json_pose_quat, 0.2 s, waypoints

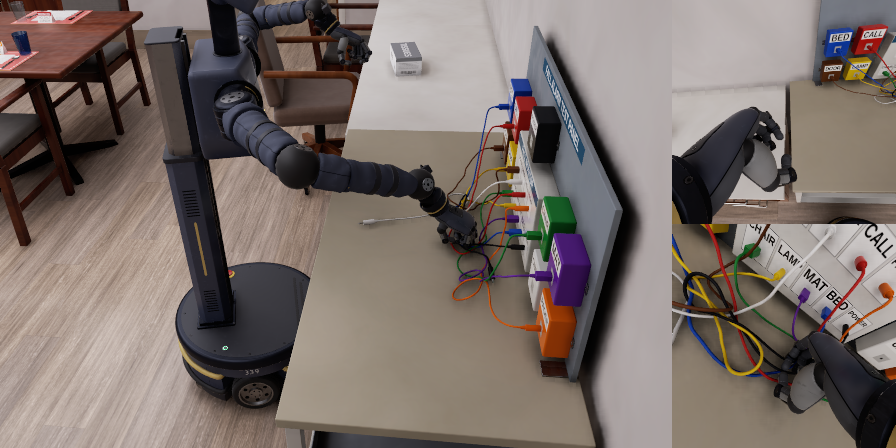R 590 -459 -1, 1 5 -100, 98 -21 0, 0, tips 18 36 106, 19 55 108, 7 44 75, -10 40 66, -21 39 59. L 437 251 225, 4 -50 -87, -100 -7 0, 13, tips 17 -27 107, 17 -67 107, 6 -43 74, -10 -40 66, -21 -39 59. Base. Camera 173 -1664 941, 7 82 -57, 99 -12 -4
{"right": {"position": [0.590, -0.459, -0.001], "rotation": [0.016, -0.779, -0.627, -0.020], "gripper": 0.000, "thumb": [0.018, 0.036, 0.106], "index": [0.019, 0.055, 0.108], "middle": [0.007, 0.044, 0.075], "ring": [-0.010, 0.040, 0.066], "little": [-0.021, 0.039, 0.059]}, "left": {"position": [0.437, 0.251, 0.225], "rotation": [0.176, 0.708, -0.657, 0.190], "gripper": 0.013, "thumb": [0.017, -0.027, 0.107], "index": [0.017, -0.067, 0.107], "middle": [0.006, -0.043, 0.074], "ring": [-0.010, -0.040, 0.066], "little": [-0.021, -0.039, 0.059]}, "base": [0.000, 0.000, 0.000]}

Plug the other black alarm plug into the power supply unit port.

{"right": {"position": [0.592, -0.459, -0.001], "thumb": [0.018, 0.040, 0.106], "index": [0.020, 0.050, 0.107], "middle": [0.007, 0.044, 0.074]}, "left": {"position": [0.437, 0.251, 0.224], "gripper": 0.012, "middle": [0.007, -0.042, 0.073], "little": [-0.021, -0.038, 0.059]}, "base": [0.000, 0.000, 0.001]}
